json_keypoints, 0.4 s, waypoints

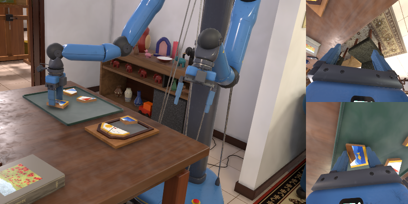R 548 -415 32, 0 0 -100, -92 -39 0, 56. L 525 249 203, 34 3 -94, -48 87 -14, 94. Base. Camera 1420 685 558, -78 -52 -34, -58 81 10
{"right": {"points": [548.2, -414.7, 151.8, 583.1, -400.4, 31.8, 513.4, -429.5, 31.8]}, "left": {"points": [484.3, 245.6, 315.8, 497.5, 298.3, 194.5, 551.8, 199.5, 211.0]}, "base": [0.0, 0.0, 0.000]}

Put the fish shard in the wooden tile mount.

{"right": {"points": [544.5, -399.5, 184.1, 574.8, -388.0, 64.2, 514.8, -411.6, 64.1]}, "left": {"points": [484.1, 245.8, 315.9, 497.3, 298.4, 194.6, 551.5, 199.6, 211.2]}}
